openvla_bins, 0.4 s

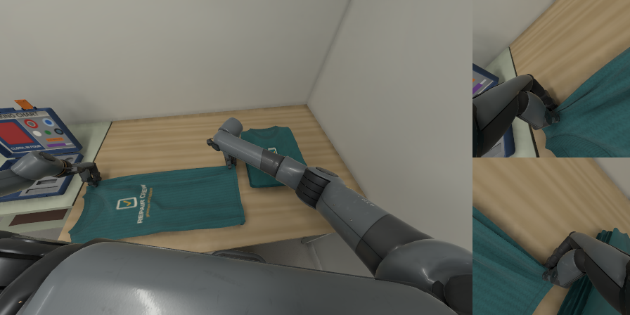R -34 34 765, 8 92 39, -14 -38 91, 2, tips 16 30 124, 23 47 124, 6 50 125, -13 48 122. L -625 108 707, 4 78 62, 15 61 -78, 2, tips 16 -31 124, 24 -50 125, 6 -49 125, -13 -48 121. Base. Head 7 54. Camera 1470, 0 -58 -81

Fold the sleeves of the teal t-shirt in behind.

127 125 133 133 128 128 0 128 128 128 128 128 128 128 128 128 128 128 128 127 126 137 131 129 127 0 128 128 128 128 128 128 128 128 128 128 128 128 128 128 128 128 128
